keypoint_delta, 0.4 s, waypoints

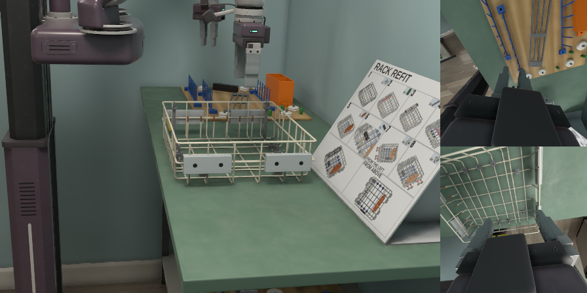R 67 233 1232, 0 100 0, 18 0 -98, 94. L -28 236 1838, 2 100 6, 95 0 -32, 23. Base. Camera 459, 1 31 95, 100 -4 0

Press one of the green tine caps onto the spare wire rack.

R499500501501499500501499500 L520513626506497515506497515 B500500500
